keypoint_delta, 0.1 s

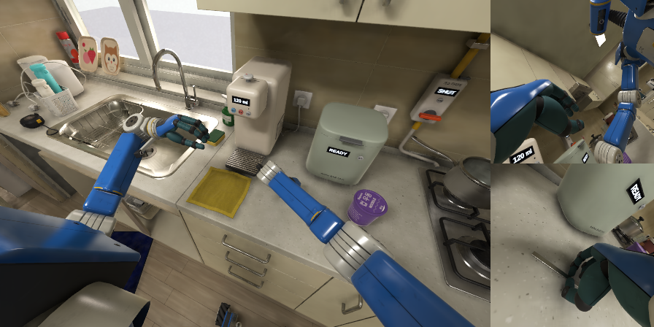R 177 681 470, 0 100 0, 94 0 35, 0, tips 18 35 106, 21 54 108, 6 43 70. L -122 351 423, 87 42 -27, -40 91 12, 19, tips 15 -30 124, 21 -64 125, 4 -64 125. Base. Head 17 46. Camera 1592, 0 72 69, 100 0 0

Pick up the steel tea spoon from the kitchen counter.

R500496501496500498505500501t500510495i500492495m500500497 L500500500t500500500i500500501m500500501
